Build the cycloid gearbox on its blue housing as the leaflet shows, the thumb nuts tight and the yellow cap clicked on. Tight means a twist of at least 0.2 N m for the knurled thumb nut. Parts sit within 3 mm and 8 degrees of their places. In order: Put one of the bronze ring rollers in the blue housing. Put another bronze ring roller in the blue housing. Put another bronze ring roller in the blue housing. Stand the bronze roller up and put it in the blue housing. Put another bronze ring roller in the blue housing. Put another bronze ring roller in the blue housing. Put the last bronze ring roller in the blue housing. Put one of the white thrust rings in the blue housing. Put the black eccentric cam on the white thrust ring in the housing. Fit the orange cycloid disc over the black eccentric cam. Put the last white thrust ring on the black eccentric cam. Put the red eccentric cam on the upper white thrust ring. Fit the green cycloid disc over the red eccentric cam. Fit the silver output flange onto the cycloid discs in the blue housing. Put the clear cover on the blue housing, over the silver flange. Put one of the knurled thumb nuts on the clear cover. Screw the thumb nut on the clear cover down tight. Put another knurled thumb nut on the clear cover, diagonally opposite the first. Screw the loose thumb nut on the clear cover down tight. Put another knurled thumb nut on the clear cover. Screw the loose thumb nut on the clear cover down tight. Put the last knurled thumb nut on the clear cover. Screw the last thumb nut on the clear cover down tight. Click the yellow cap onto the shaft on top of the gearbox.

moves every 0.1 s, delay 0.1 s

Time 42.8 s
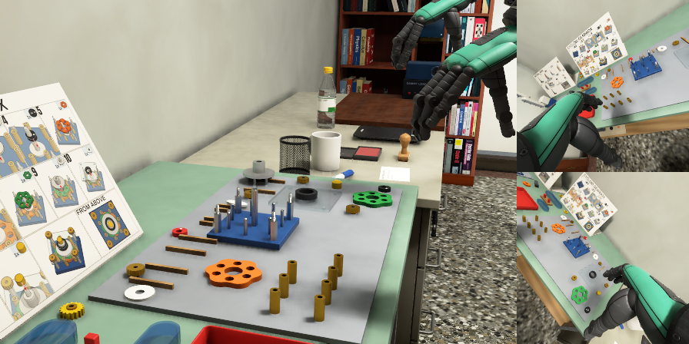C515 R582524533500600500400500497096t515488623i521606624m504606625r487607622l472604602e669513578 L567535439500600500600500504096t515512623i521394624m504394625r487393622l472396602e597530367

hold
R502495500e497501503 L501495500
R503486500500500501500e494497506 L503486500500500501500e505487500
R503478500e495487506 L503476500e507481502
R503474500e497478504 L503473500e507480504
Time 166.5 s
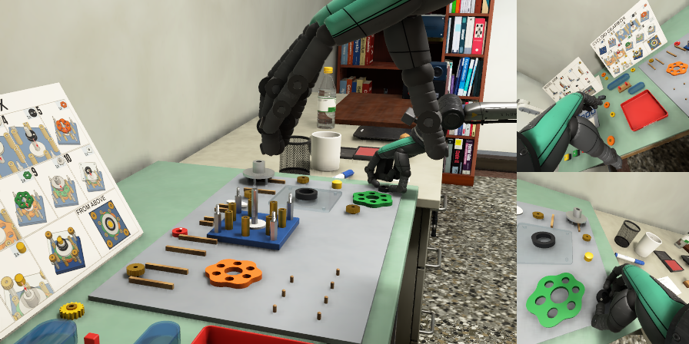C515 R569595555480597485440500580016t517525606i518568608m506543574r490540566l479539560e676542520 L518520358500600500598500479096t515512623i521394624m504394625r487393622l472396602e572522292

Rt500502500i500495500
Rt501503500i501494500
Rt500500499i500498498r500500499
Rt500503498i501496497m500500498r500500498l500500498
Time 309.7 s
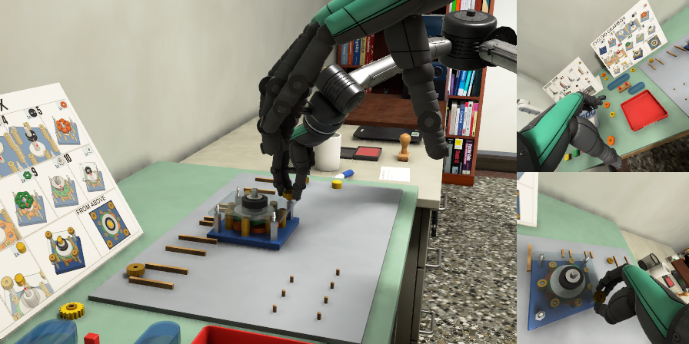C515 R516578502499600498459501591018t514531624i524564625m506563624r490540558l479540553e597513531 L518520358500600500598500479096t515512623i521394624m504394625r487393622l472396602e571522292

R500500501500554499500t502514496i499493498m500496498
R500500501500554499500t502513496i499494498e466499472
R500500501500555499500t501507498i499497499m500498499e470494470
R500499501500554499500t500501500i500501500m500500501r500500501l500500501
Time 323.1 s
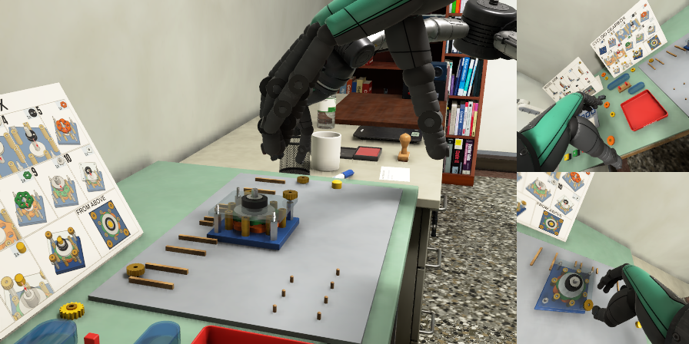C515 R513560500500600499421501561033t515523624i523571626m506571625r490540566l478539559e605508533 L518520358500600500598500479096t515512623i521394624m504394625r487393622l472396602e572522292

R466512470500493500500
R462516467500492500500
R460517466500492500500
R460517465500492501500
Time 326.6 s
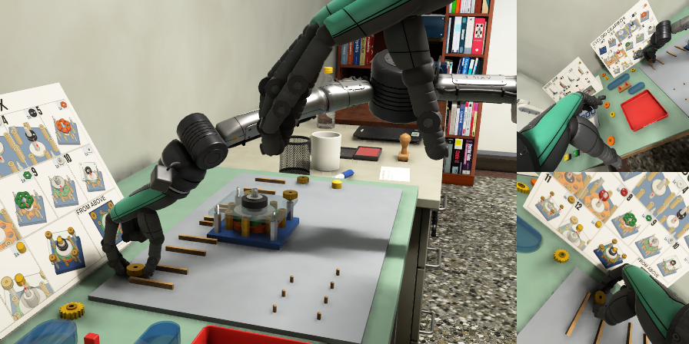C515 R455592453501600500403501525026t515526624i524567625m506568625r490540566l478539559e556527481 L518520358500600500598500479096t515512623i521394624m504394625r487393622l472396602e572522292

Rt500505500i500496500m500495500
Rt501500500i500501500m500495500
Rm500495500
Rt501506498i500496499m500499499
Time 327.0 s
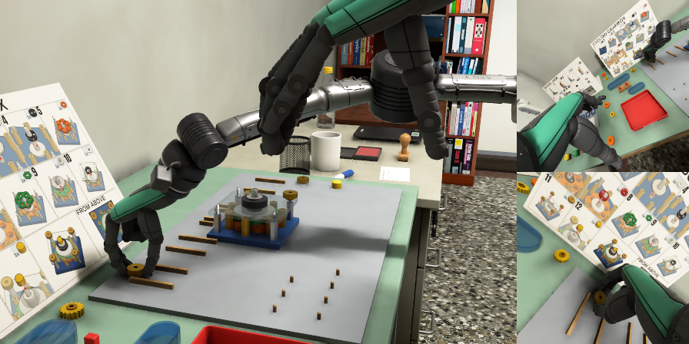C515 R455592453501600500403501525022t515527625i524565626m506563626r490540566l478539559e555527481 L518520358500600500598500479096t515512623i521394624m504394625r487393622l472396602e572522292

Rt501514497i499492499m500497498r500500497l501501498
Rt501520495i499490498m499494497l501501497
Rt501517495r500500497
R501499500t502518495i498490497m499492497r500500497l501501498
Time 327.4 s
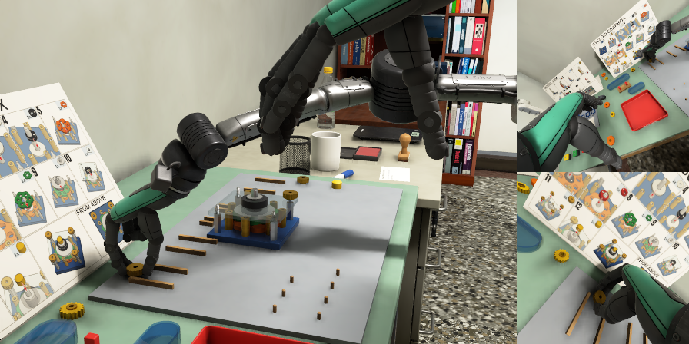C515 R455592453501600500403501525019t514530624i524564626m506563625r490540564l479539557e555527481 L518520358500600500598500479096t515512623i521394624m504394625r487393622l472396602e572522292

R502491501t502517495r500500497l501500498
R504481505l500500498
R511476516500498501500r500500497l500500498
R520477526499497501500
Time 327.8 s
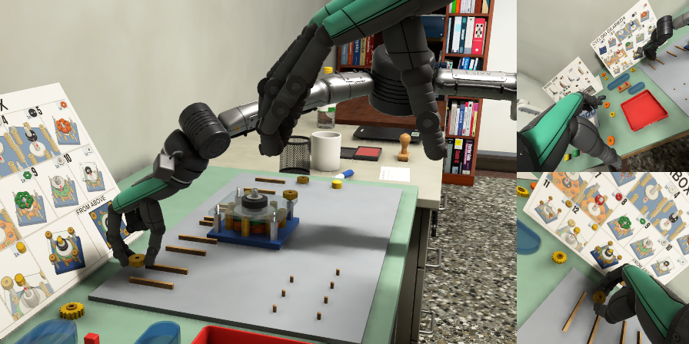C515 R456587454501600500403501525019t514530624i523564626m506562625r490540561l479540555e556524483 L518520358500600500598500479096t515512623i521394624m504394625r487393622l472396602e572522292

R526478534499496500500i499489497m500493497r500501497l500501498
R529478537499496500500
R530479539499496500500
R530479539499496500500r500501498l500501498e532485542
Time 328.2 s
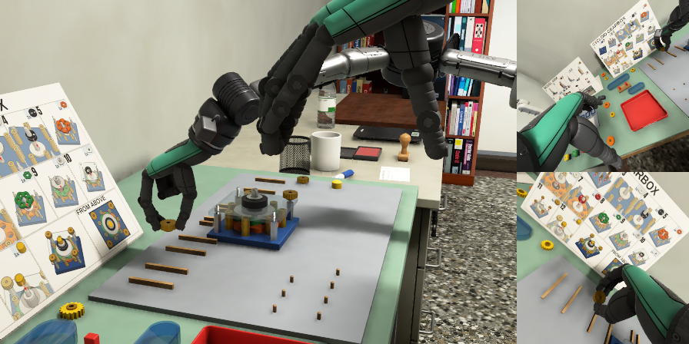C515 R468578468499600499402499519019t514530624i524564626m506562625r490541558l479541552e565516502 L518520359500600500598500479096t515512623i521394624m504394625r487393622l472396602e572522292

R530479538500495500500
R528482535500495500500
R523491529i498489496r499501499
R517501522499498499500
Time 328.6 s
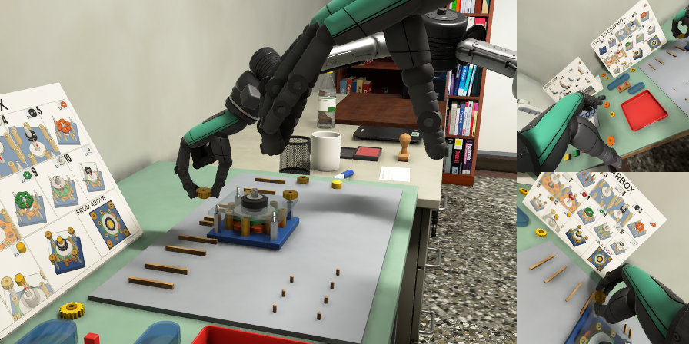C515 R480570483498600498401498513018t514530624i524564626m506562625r490542556l478542551e579512518 L518520358500600500598500479096t515512623i521394624m504394625r487393622l472396602e572522292

R510509513
R504512505500499499500
R500508501
hold
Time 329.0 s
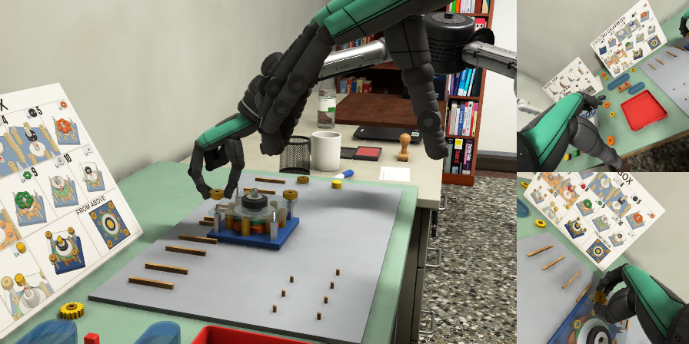C515 R484574487499600498401499511018t514530624i524564626m506562625r490542556l478542551e585513523 L518520358500600500598500479096t515512623i521394624m504394625r487393622l472396602e572522292

hold
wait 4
R501500499
R502502499
R502504499
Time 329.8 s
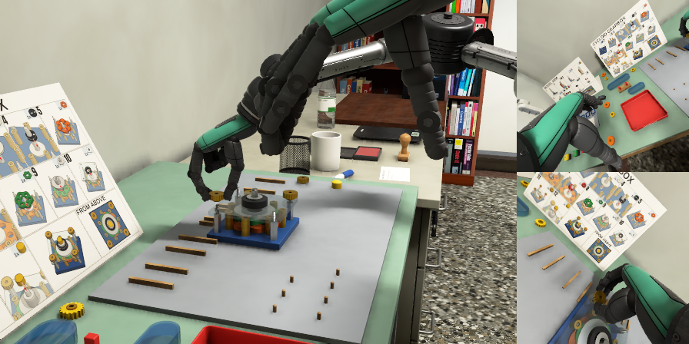C515 R484574487499600498401499511018t514530624i524564626m506562625r490542556l478542551e584514523 L518520358500600500598500479096t515512623i521394624m504394625r487393622l472396602e572522292

R501505500
R500505500
R500505500500500501500
R500505500
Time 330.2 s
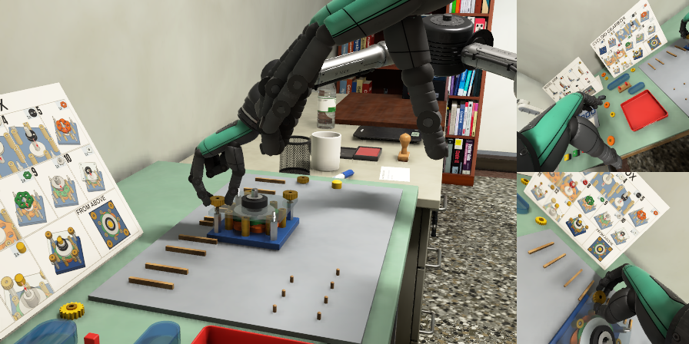C515 R484576487499600498401499511018t514530624i524564626m506562625r490542556l478542551e584514523 L518520358500600500598500479096t515512623i521394624m504394625r487393622l472396602e572522292

R500505500
R500503500
R500503500
R500500500
hold
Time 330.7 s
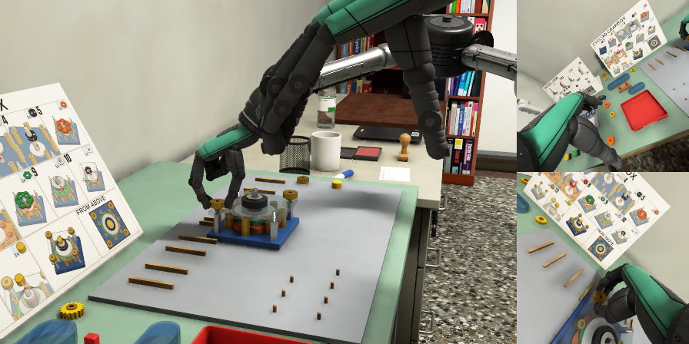C515 R484578487498600498401498511018t514529624i524563625m506562625r490542556l478542551e584515524 L518520358500600500598500479096t515512623i521394624m504394625r487393622l472396602e572522292

hold
Rm500494498r500501500
hold
hold
R501500499501517498500t502516495m500495498
